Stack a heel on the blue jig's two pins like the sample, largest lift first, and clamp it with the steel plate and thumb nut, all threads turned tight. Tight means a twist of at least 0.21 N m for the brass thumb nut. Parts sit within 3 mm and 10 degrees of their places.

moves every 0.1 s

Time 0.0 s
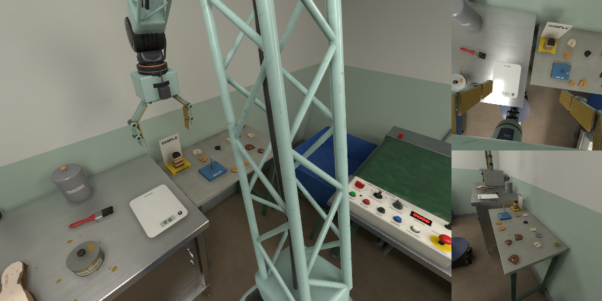C538 R443603405500600500575500566176e496454321

R500500500500500500460
R503501503500500500460
R507503508500500500460
R515507517500501500460
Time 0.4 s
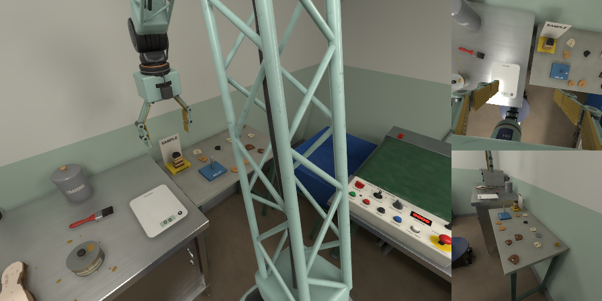C538 R445604408500600500575500566143e496454322

R524510528500501500460
R533515538500501500460
R540518545500502500460
R542520548501502500466
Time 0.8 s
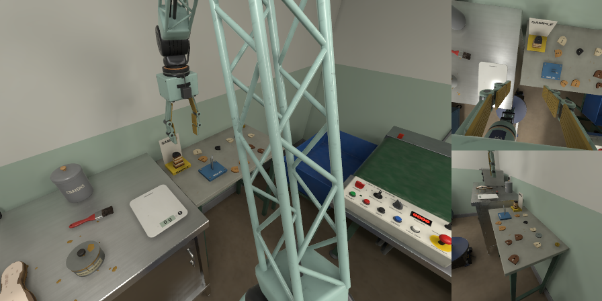C538 R457609420499600499576501564093e499458333

R544521549501502499500
R543522549502502499500
R543522549502502499500
R543522548502503499500
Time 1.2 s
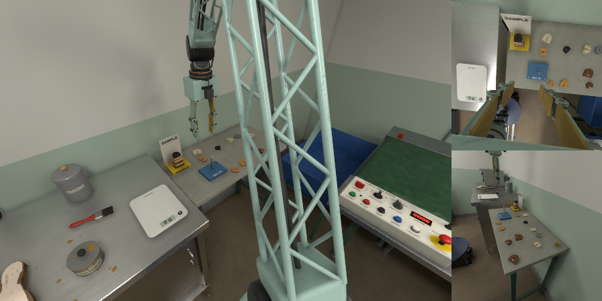C538 R477618443498600498578503562073e504465349

R543523548502503498500
R542525548502503498500
R542525548
R542526548503502499500
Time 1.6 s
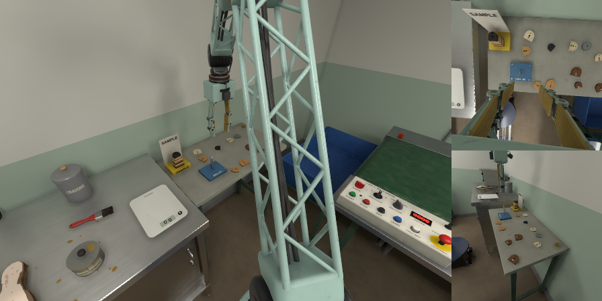C538 R494628462499600497580502559073e510475366

R542526548503503499500
R542527548503503499500
R541529548503503498500
R540531547503503498500
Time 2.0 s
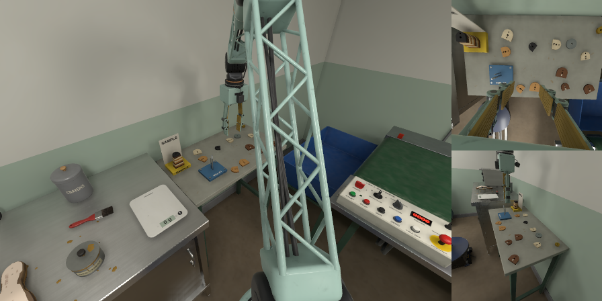C538 R512639481499600498583502556073e519488382

R540532545
R540533545502502499500
R539535545502503499500
R537539543
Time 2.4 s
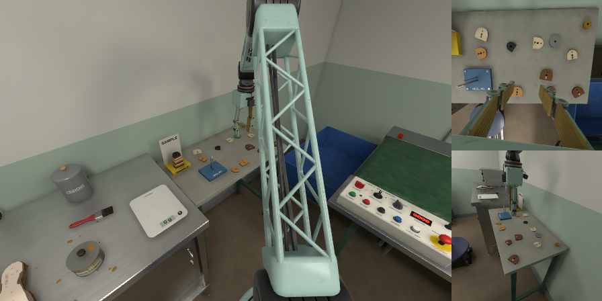C538 R528653498499600497585502553073e527504398

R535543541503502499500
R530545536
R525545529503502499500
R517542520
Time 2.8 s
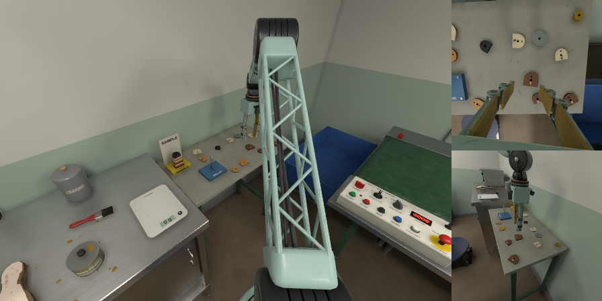C538 R540671511499600497586502551073e535524411

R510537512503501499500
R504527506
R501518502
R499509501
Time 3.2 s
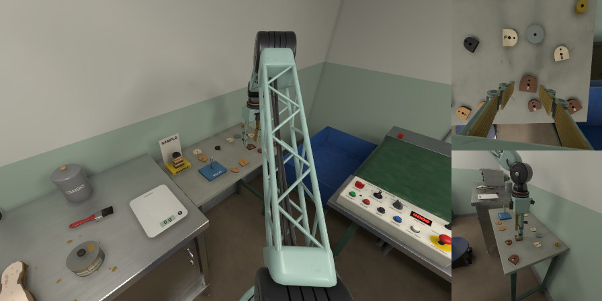C538 R542681514499600499586501551073e536532416

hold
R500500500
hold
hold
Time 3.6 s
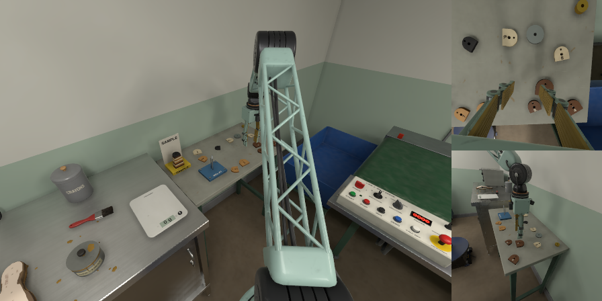C538 R542682514500600500586500551073e536532416

hold
R500498500
R501493501
R505487503
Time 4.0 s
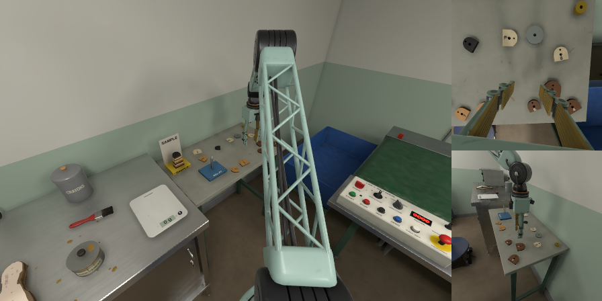C538 R542680514500600500586500551073e536531415

R518484509500499500500
R529487513500498500500
R531500514500498500500
R524513511500498500500
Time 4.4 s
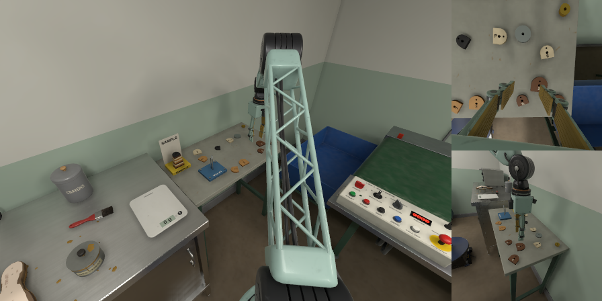C538 R553676519500600500585500553073e542533416

R513518507
R504515502
R499506500
hold
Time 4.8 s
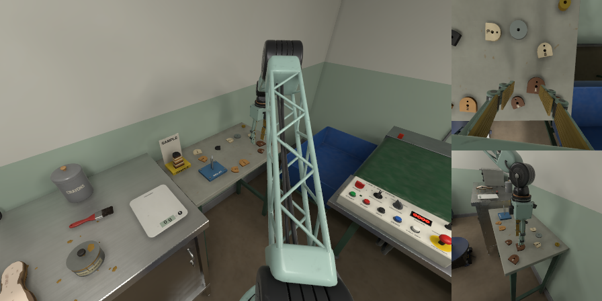C538 R555682520500600500585500553073e544539418

hold
hold
R501494500
R503489502
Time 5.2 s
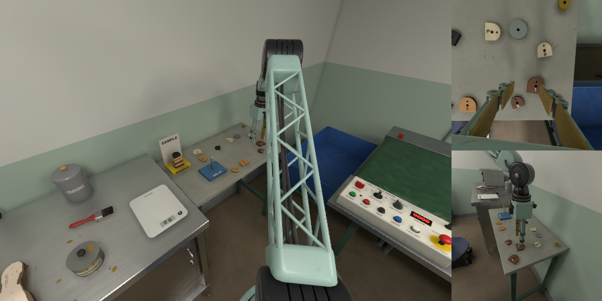C538 R555680520500600500585500553073e544538418

R510484505
R516487509500499500500
R517499509
R513511507
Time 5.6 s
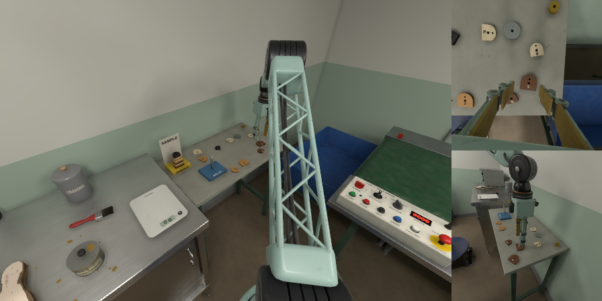C538 R561677523500600500584500554073e547539418

R507518504
R503513501
R500505500
hold
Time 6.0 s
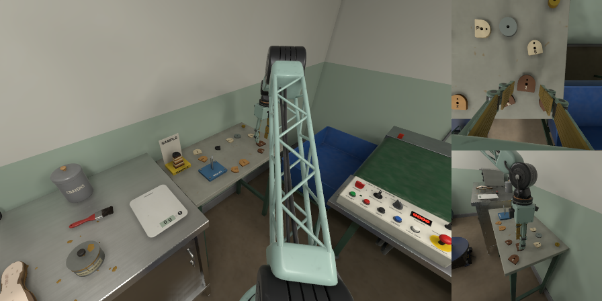C538 R562682523500600500584500554073e548543419

hold
hold
R500504500
R500510500
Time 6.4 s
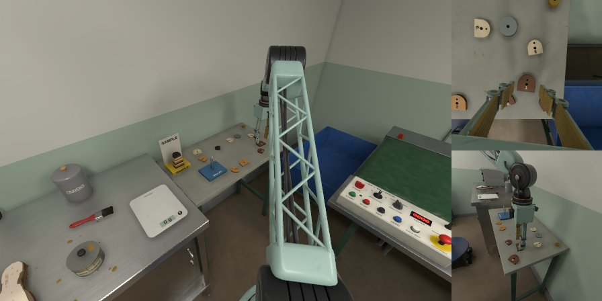C538 R562682523500600500584500554073e548543419

R500516500
R500518500
R500515500
R500510500
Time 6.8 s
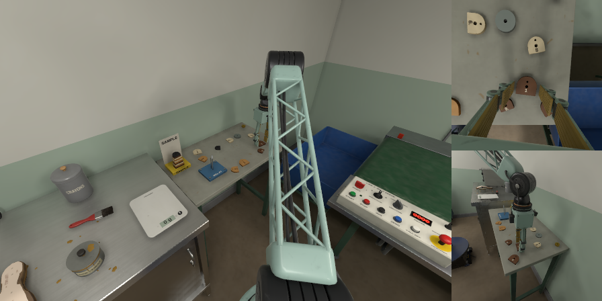C538 R562689523500600500584500554073e548547421

hold
R500501500
hold
R500500500500499500477
hold
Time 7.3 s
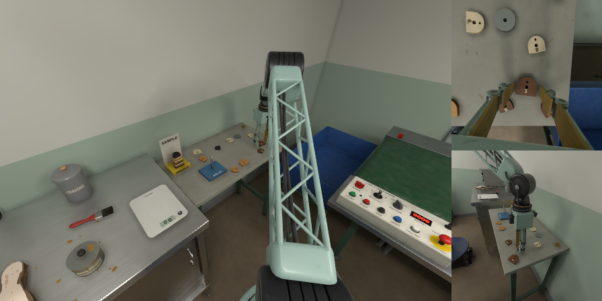C538 R562690523500600500584500554073e548547421

hold
hold
hold
hold
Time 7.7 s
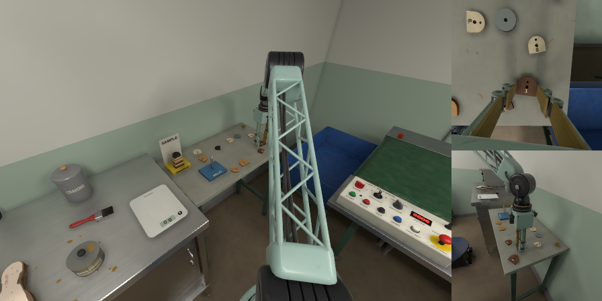C538 R562689523500600500584500555058e548547421

hold
R500500500500500500490
hold
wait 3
R499494500
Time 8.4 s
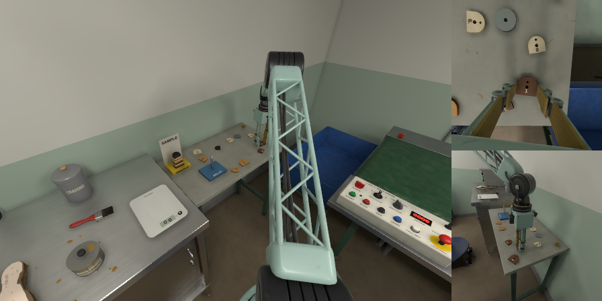C538 R562689523500600500584500555057e548547421

R499486500
R498472498
R495461495
R487452489499499500500
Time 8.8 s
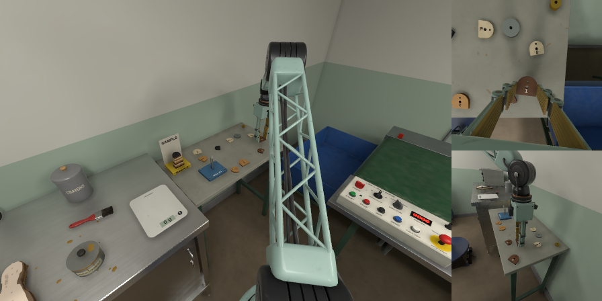C538 R560677522500600501584499555057e547540418

R479448483
R471451475499498500500
R466456469498498500500
R461463465498498501500
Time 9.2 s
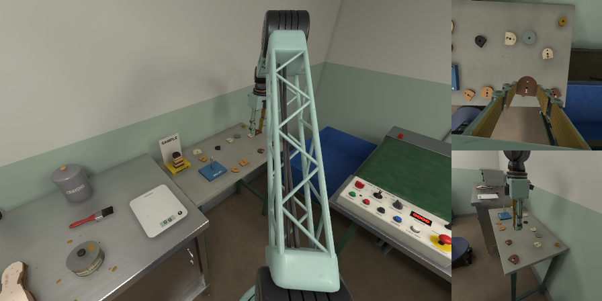C538 R548658512501600502582498557057e540519408

R458469463497498501500
R456474461497498501500
R455479460498498500500
R454483459498497500500
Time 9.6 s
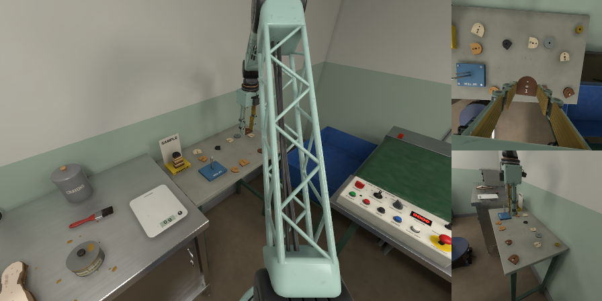C538 R530648496501600502581498559057e530502396

R453486458
R452490458497498501500
R452492458497498501500
R452496457498497501500
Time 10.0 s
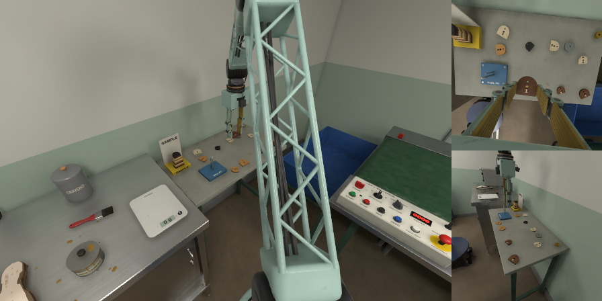C538 R510644479501600501579498562057e519490385

R452499457
R452504457498498501500
R453507459498498501500
R458513464498498501500
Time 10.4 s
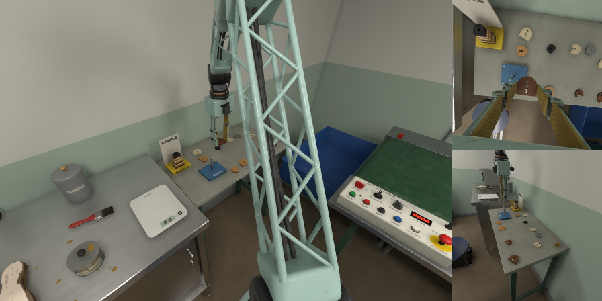C538 R491646462501600502577498564057e508483376

R465517469
R476522479498499502500
R486524489
R495520496
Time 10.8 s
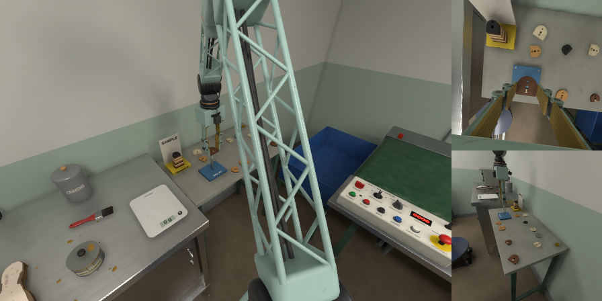C538 R482654455501600500576499565057e502483375

R499514499
R500506500
R500504500
hold
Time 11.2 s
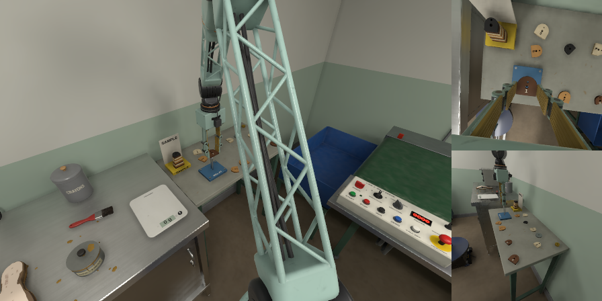C538 R482657455500600500576500565057e502485377

R500501500
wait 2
R500501500
R500503499
R500505499
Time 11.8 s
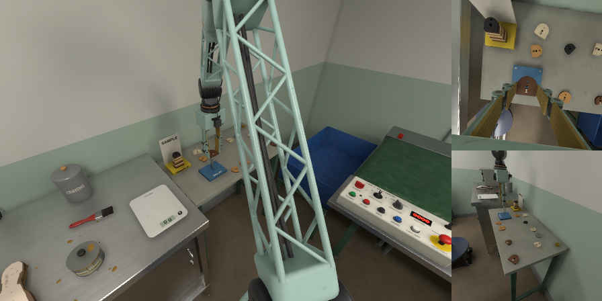C538 R482658455500600500576500565057e501486378

R500506500
R500505500
R500505500
R500504500
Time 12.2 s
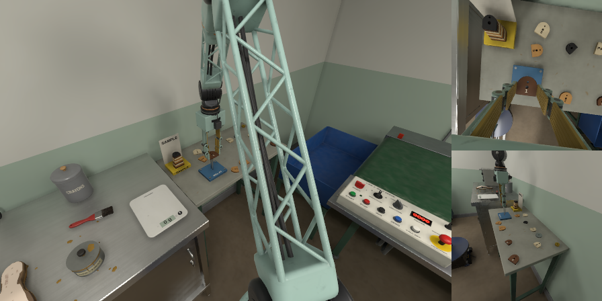C538 R482660455500600500576500565057e501487379

R500505500
hold
R500502500
hold
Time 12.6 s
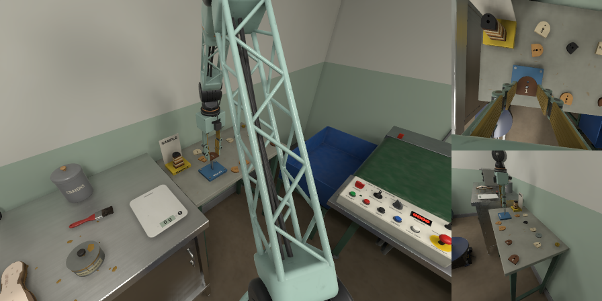C538 R482661455500600500576500565057e501488380

hold
R500506500
R500513500
R500523500
